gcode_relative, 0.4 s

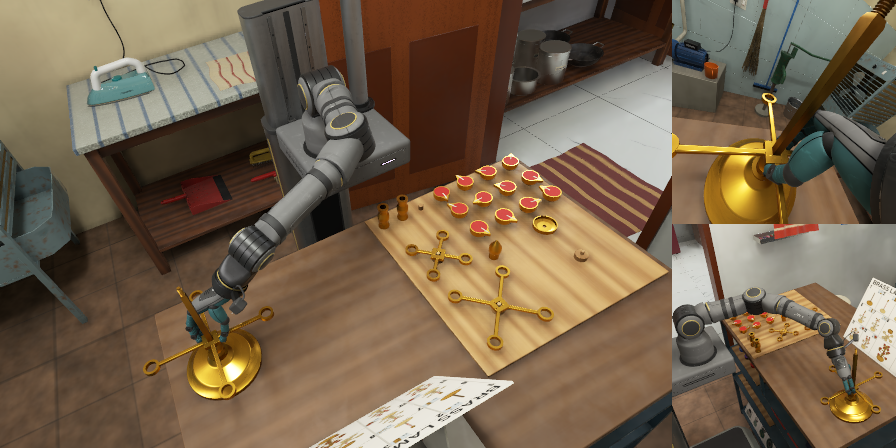R 467 -458 99, 27 -19 -94, -54 -84 2, 32, tips 13 17 104, 18 63 105, 4 60 105. Base. Camera 1013 -363 830, -66 24 -71, 44 89 -12

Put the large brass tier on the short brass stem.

G91 G1 X-6.5 Y2.8 Z34.5 A0.0 B0.0 C2.5 S35.7
M100 (thumb) 0.1 -1.3 0.0
M100 (index) 0.2 1.4 0.1
M100 (middle) -0.1 1.8 0.0
